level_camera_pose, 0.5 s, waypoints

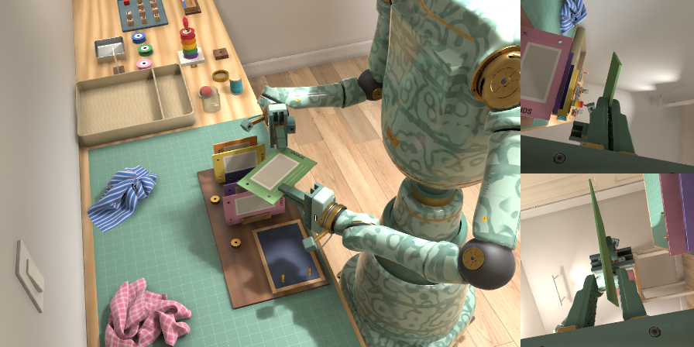R 8 924 1025, 9 1 -100, -1 100 1, 24. L 10 926 888, -77 -1 64, 1 -100 -1, 2. Base. Camera 1125, -4 70 71, 100 5 0
R502731506509501400499600501024 L502731472423499564501400499002 B500500500

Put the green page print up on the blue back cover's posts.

R502732515504512401492599512024 L504733470417499556501400500000
